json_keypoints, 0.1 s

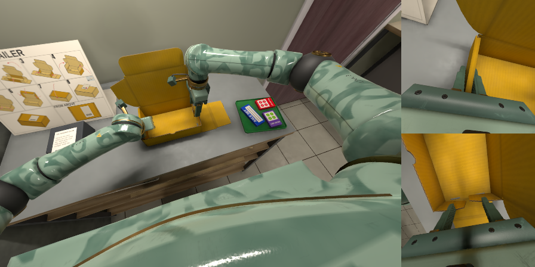R 501 -106 80, -1 11 -99, 100 2 -1, 62. L 513 121 30, 59 0 -81, 0 -100 0, 14. Base. Camera 138 -19 546, 45 -14 -88, -30 -96 0
{"right": {"points": [501.8, -119.3, 199.6, 460.0, -107.2, 80.5, 541.8, -105.7, 80.1]}, "left": {"points": [443.2, 121.6, 127.7, 513.5, 104.3, 30.4, 513.4, 138.6, 30.3]}, "base": [0.0, 0.0, 0.000]}

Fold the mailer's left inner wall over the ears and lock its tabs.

{"right": {"points": [502.3, -119.3, 193.0, 459.5, -107.4, 74.2, 541.6, -105.8, 73.2]}, "left": {"points": [444.6, 122.5, 128.5, 514.4, 102.4, 30.9, 514.1, 143.1, 30.8]}}
